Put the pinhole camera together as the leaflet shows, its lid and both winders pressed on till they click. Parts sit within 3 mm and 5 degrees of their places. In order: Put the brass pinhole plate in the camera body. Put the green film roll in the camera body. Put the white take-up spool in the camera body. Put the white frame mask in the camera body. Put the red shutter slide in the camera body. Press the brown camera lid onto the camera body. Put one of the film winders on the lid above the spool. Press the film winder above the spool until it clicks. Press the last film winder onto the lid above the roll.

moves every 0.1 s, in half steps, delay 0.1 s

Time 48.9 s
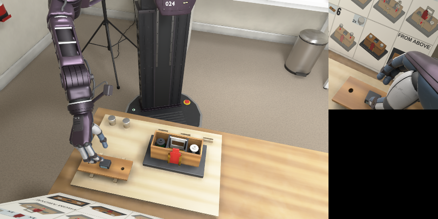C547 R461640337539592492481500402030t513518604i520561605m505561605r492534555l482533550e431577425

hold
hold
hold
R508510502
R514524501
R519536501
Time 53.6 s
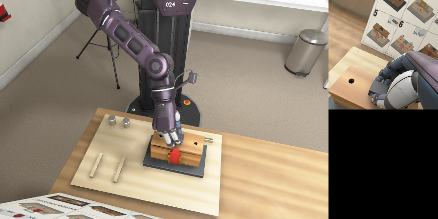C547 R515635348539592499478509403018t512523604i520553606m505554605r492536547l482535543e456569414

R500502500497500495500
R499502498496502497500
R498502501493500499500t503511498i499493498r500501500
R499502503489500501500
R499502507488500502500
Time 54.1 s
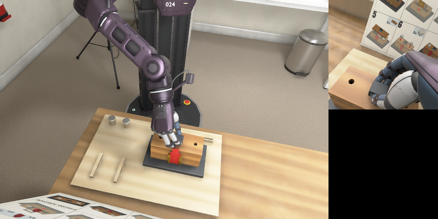C547 R515635348542590497478507403018t512523604i520553605m505554604r492536547l482535543e454570414

R501502506490500503500m500498500
R501500506
hold
hold
hold
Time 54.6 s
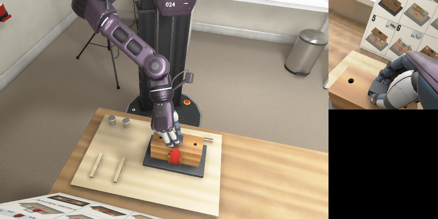C547 R515636349541591491478501403018t513523605i520553606m505554605r492536547l482535543e453571415

R501504502
R501510502
R501516502
R501520502
R501524502e504506500
R501526502
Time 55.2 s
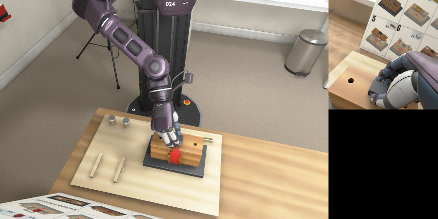C547 R515636348541590490478500402018t513523605i520553605m505554604r492536547l482535543e453572415

Rt500512496i499494498m500497499
R502522503
R502514503
R502506503
R501498502
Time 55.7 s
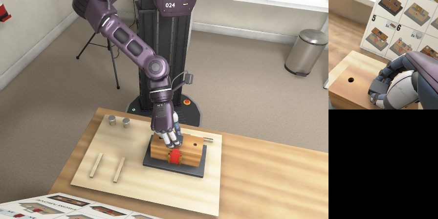C547 R515637349541591490478499402018t514524604i520553605m506554603r492536547l482535543e453572415

R501492502
R501492502500500500500
R501492502
hold
hold
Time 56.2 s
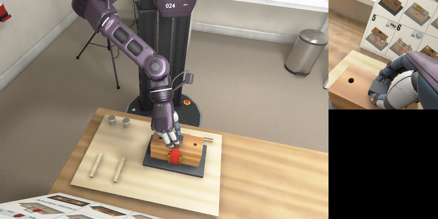C547 R515636348541591491478500403018t513523604i520553605m506554604r492536547l482535543e453571415

hold
hold
Rt501506499i500497499m500498499
R501496502t501500500i500499500m500499500
Rt500498500i500502500m500502500
Rt500498500i500503500m500503500
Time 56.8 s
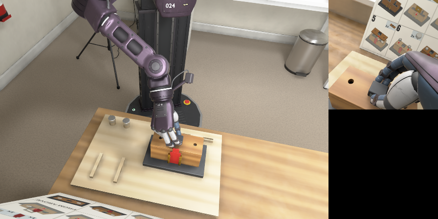C547 R515636348541591491478500403020t513522605i520554606m506554604r492536547l482535543e453571415

R502500503
Rm500501500
Ri500502500r500499501l500500501
Rm500500501r500500503l501498502
R500496504t500495500i500507500m500506501r500498505l500499504
R493484508i500506500r500499503l500499503
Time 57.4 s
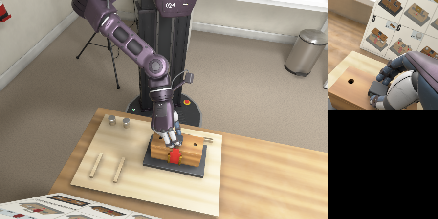C547 R515636348541591491478500403024t513520605i520557605m506557604r492536548l482534544e453571415

R481474515r500498503
R450478534500498500500r500499503l500500501
R418492555500496500500l500500501
R395508567500494500500l500500501
R388520574500494500500r500500502l501500503
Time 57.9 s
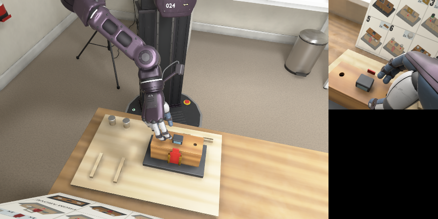C547 R506632354541591491479500402035t512516605i520563605m506563605r492534554l482533547e442568419

R387528577500492500500e388528578
R389532576e392538590
R396530572502494499500e404538595
R410528561502494499500e428530584
R437526544
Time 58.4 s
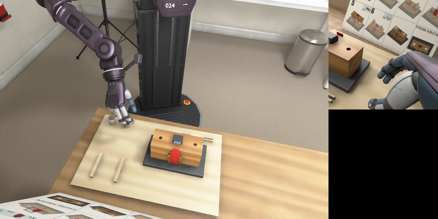C547 R478639372542590493484500401035t512515605i520563605m506563605r492534556l483533550e415575439

R465526528501496502500
R486516512
hold
hold
hold
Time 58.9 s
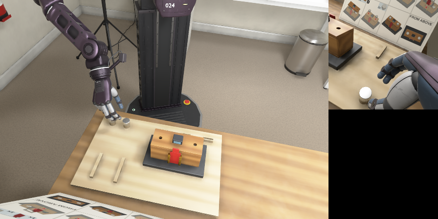C547 R469643378542591494487500401035t512515605i520563605m506563605r492534556l483533550e409578447

hold
R503500501
R502500499
hold
hold
R503500501
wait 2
R507512501
R515524498
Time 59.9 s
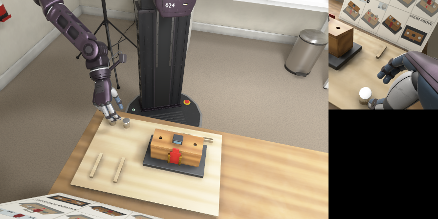C547 R469644378542591494486500401035t512515605i520563605m506563605r492534556l483533550e409578447

R521536497
R521538497
R520534498
R516526500t500505500i500495500m500495500
R510514501
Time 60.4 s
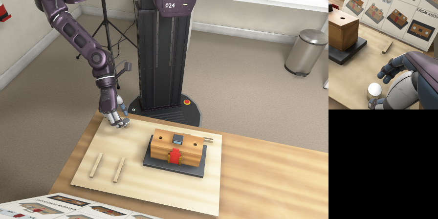C547 R473651377542591495487500401035t512515605i520563605m506563605r492534556l483533550e413581442

R505506502t500505500i500495500m500495500
R501502502t500505500i500494500m500495500
Rt500504500i500495500m500495500
Rt500505500i500494500m500495500
Rt500499500i500494500m499500500
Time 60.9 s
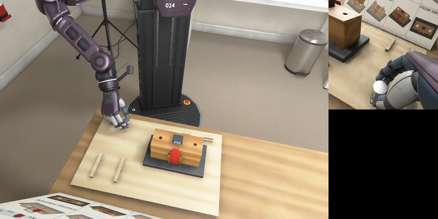C547 R474654377542591494486500401021t513522605i520555606m506556605r492534556l483533550e414582441

Rt500502499i500499499m500499499
Rt500508498i499498499m500497499r500500499l500500499
Rt501510498m500496499r500500497l500500498
R503490501t501506499m500497500
R504472500m500496499l500500498
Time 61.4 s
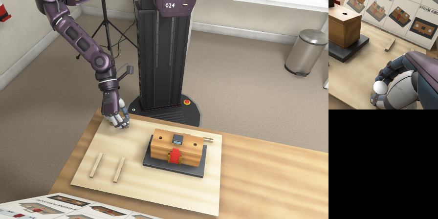C547 R474654377542591494486500401019t513523604i520554605m506555606r492534555l482533549e414582441

R517456493i500497499r500500498l500500498
R539448480500504500500
R563440465500506500500r500501498l500500498
R581432453500510500500
R590426448500510500500
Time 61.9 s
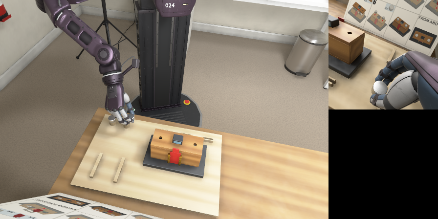C547 R481644374542591493484500401019t513522605i520553605m506555606r492534552l482533546e416578438

R594422448500510500500
R594424450498510501500t500507498r499501499l500501500
R594426448498510501500i499497499m499496498l500501499
R598446446500512500500
R605476442500512500500r500500499e613486449
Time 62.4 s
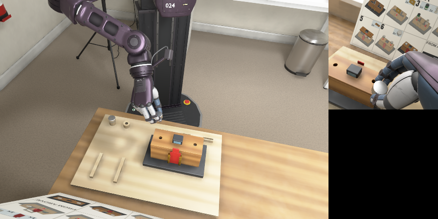C547 R503626360541591490476500403019t513523604i520553605m505554606r491535550l482534545e435571423

R602510445500512500500t500508498e617502456
R589534450498510501500r500500499l500500499e607524466
R563544465498508501500e580534479
R535542481e549530489
R515530494
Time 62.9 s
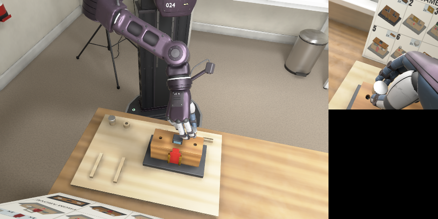C547 R526629347539591487467501406019t513523604i520553605m505554605r491535549l482534544e463573413

R504516500
R501506502
hold
hold
hold
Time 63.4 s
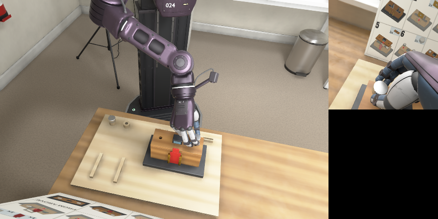C547 R527632346540591486467500406019t513523604i520553605m505554605r491535549l482534544e464575412

hold
hold
R500498504
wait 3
R504500503
R505504504499502503500
R505508504
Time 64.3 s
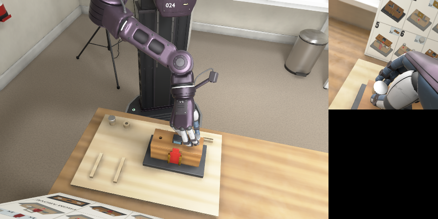C547 R527632346540591486467500406019t513523604i520553605m505554605r491535549l482534544e463575412

R504510503499500503500
R503510501
R501510502
R502510503
R502510503
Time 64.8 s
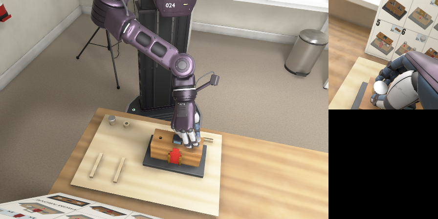C547 R527635346538591486466500406019t513523604i520553605m505554605r491535549l482534544e465576412

R502508503
R501506502
Rt499507499i500496499m500495498r500501499
hold
hold
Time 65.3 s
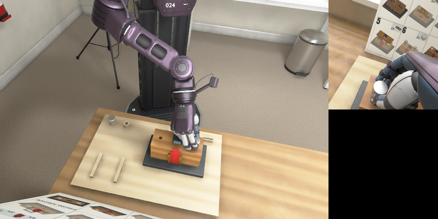C547 R527636346538591486466499406019t513523604i520554605m505554605r491535549l482534544e465577412

Rt500504499i500499500m500498499
R502502503t501500499i500501500m500500501r500499500
Rt501498499i500503500m500502500
R502498503t501497500i500504500m500504500
R501486502
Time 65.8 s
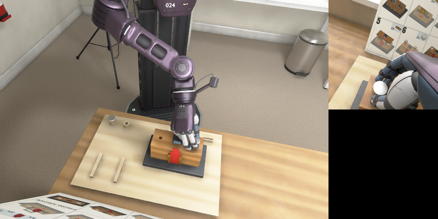C547 R527636346538591486466499406021t512521604i520554605m505555605r492535548l482534544e465577412

R499474498
R495474487t500501500i500502500r500500501l500500501
R489484476t500501500m500501501r500500503l500499503
R489500476r500499503
R495514487r500500502l501498503
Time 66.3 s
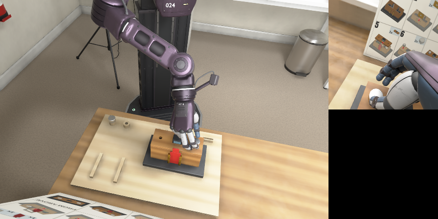C547 R526633344538591486466500406026t513520604i520558605m505559605r492535549l481534545e465576412

R501520497r500500502l501499502
R501524502r500500502l501499502
hold
Rr500500502l500500501
R505522497t496500500
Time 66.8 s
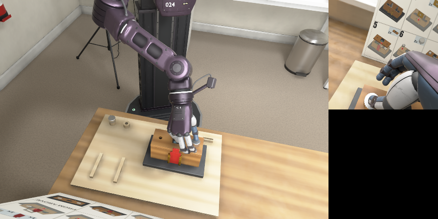C547 R525634342539591486466500406027t515519604i520559605m505559606r492534553l482532549e465577412

Rl500501501
Rt495501501r500499501
R503524498t495501501
R503530498
R503534498t494501500
hold
R504534495500502504500t493500500
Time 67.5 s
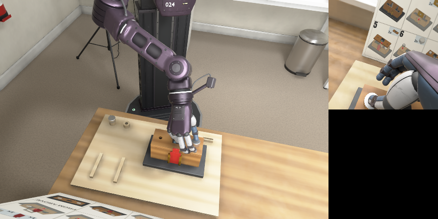C547 R525634343540591486467500406027t515520605i520559605m505559606r492534555l482533550e465577412

hold
Rt492500500
hold
R505540497t491501500
R505544497
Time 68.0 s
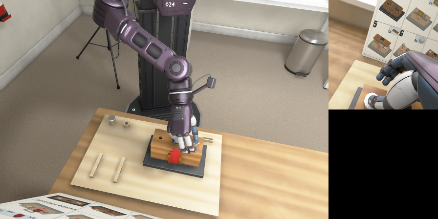C547 R525634343539591486466500406027t515519604i520559605m505559606r492534555l482533550e466577412

Rt490501500
R504544495
Rt489500500
hold
Rt488500500
R504538495
R503526494t487500500
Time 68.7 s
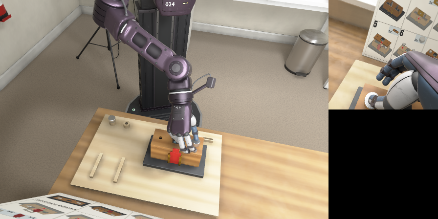C547 R525634343540591486466501406026t515520604i520559605m505559606r492534555l482533550e466578412

R503510494t487499500
R503496496
R502486499t489500499
R501478502t492500499
R502476503t500500499
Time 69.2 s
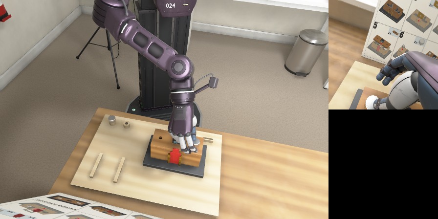C547 R525632342538592487466500406027t503520604i520559605m505559606r492534555l482533550e465576412

Rt508500500
R502494503t509500501
Rt507500501
Rt504500500
Rt502496500i500504500m500504500
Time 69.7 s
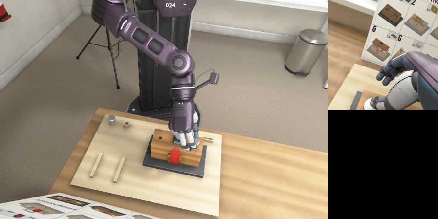C547 R525629342538592486466499406027t512520605i520559605m505559606r492534555l482533550e465574412

R502502508501500506500
R505504513504500511500
R505504518506500515500
R505504518507500517500
R505510518507498517500
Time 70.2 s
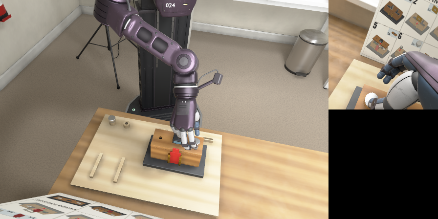C547 R526630344531594488466500406034t513516605i520563605m505563606r492534555l482533550e467573412

R509516516506498515500
R510524510503500510500
R509526504t500507500i499495500m500494500
R505520502
R503510501i500495500m500494500
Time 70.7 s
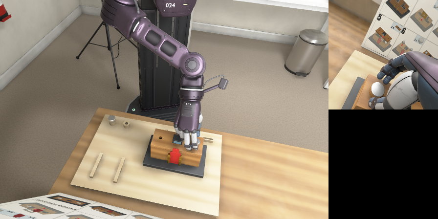C547 R527635346523597492466500406029t513519605i520560605m505560606r492534555l482533550e472574412

Rt500506500i500495500m500494500
Ri500495500m500494500
Rt500500499i500495500m500494500
Rt500504499i500499500m500498499
Rt501510497i500498499m500497498r500500499l500500499
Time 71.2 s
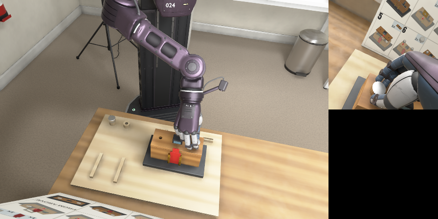C547 R527636346523597492466500406020t513522605i520554606m505554606r492534555l482533550e472575412

Rt501513497i499497499m500496498r500500497l501500498
hold
Rt501510498i499496499m500495498l501500498
R501496502r500500498l500500498
R501494502r500500498
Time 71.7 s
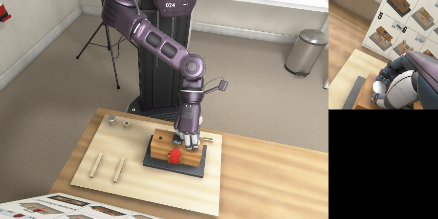C547 R527636346523597492466500406018t513524605i520555606m505554606r492533552l483533547e472575412

hold
R501496502r500500498l500501498
hold
hold
Rr500501498l500501498
hold
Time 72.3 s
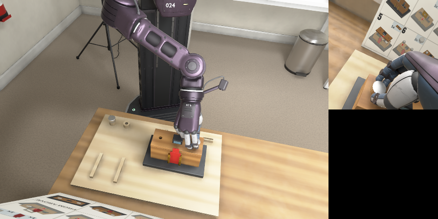C547 R527635346523597492466500406018t513524605i520555605m505554606r492534549l482534544e472575412

hold
R502486503
R500474500r500501499
R490474490
R478484478
R476492474
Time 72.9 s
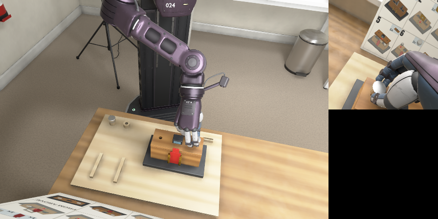C547 R526632345523597492466500406018t513524605i520555605m505554606r492535547l482535543e471573412

R482496480
R491498491
hold
hold
hold
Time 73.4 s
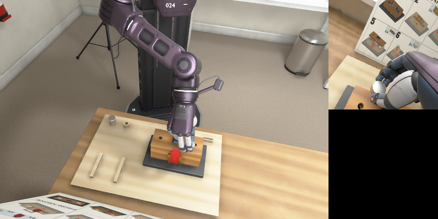C547 R523631341523597492466500406018t513524605i520555605m505554606r492535547l482535543e471574412

R512500514498500501500
R521500525497500502500
R526498531496500500500
R522498527
R514498517
hold
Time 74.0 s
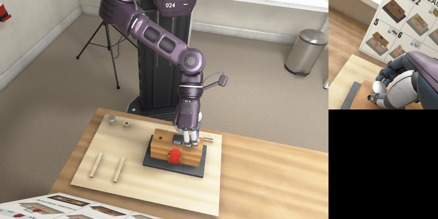C547 R527631346523597490466498406018t513524605i520555605m505554606r492535547l482535543e471573412

hold
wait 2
R502502503
R502506503
R502510503
R501510502
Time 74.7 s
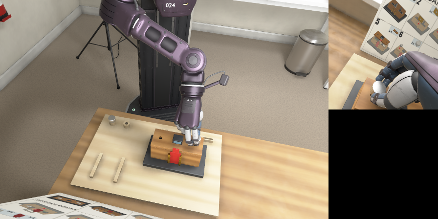C547 R527632346523597490466498406018t513524605i520555605m505554606r492535547l482535543e471573412

R501510502
R501510502
R502512503
R502510503
R501506502
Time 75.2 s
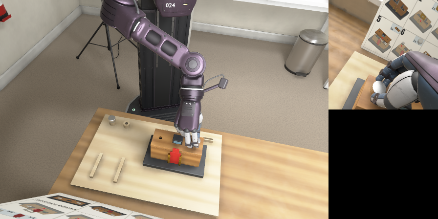C547 R527635346523597490466498406018t513524605i520555605m505554606r492535547l482535543e472575412

hold
hold
hold
R502500503t500505499i500498499m500497499
Rt501500500i500499500m500499500
Rt500498500i500502500m500502500
